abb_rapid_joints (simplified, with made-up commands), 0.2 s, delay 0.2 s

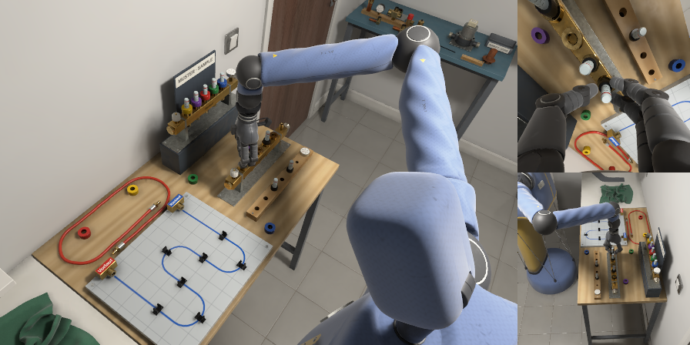R joints 113 48 -121 105 -74 11 -11, 748 -347 144, -1 0 -100, -92 40 0, 18, tips 0 -21 176, 15 20 178, -15 20 178. Torso joints 736. Camera 85 301 1118, 45 -49 -75, -67 -74 9
MoveAbsJ [112.8,48.0,-120.5,105.4,-73.7,10.8,-11.4], v10, fine, tool0;
g_MoveTo 18.4;
Set_thumb [0.0,-21.2,176.0];
Set_index [15.2,19.7,178.4];
Set_middle [-15.2,19.7,177.6];
Set_torso [735.6];

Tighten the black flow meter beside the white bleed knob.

MoveAbsJ [116.2,47.2,-122.4,105.6,-73.6,13.3,-38.1], v80, fine, tool0;
g_MoveTo 21.6;
Set_thumb [0.0,-22.6,176.2];
Set_index [15.2,21.0,178.4];
Set_middle [-15.2,20.9,178.2];
